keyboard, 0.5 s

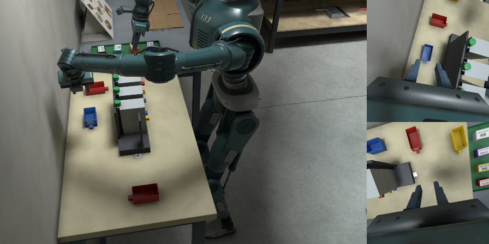R -210 793 1385, -26 97 -5, -19 0 98, 31. L -369 784 1050, -10 87 48, 98 0 22, 38. Base. Camera 1875, 0 67 74, 100 0 0

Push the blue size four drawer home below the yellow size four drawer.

L> d4 f108 s1
